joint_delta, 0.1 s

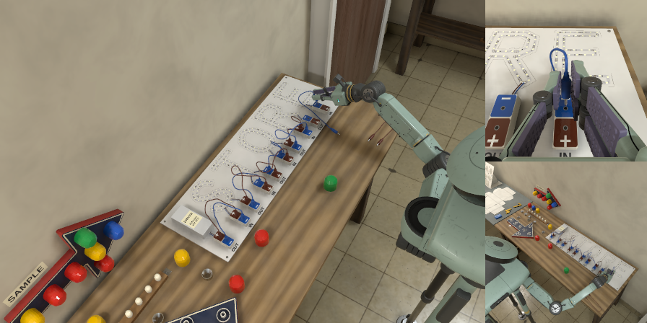R joints 91 71 -65 82 -94 51 -21, 783 -482 880, 88 -1 -47, -1 -100 0, 11. Torso joints 567. Base. Camera 250 716 2102, 39 -49 -78, -84 -54 -8

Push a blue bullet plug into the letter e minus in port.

R500500500500500500500499
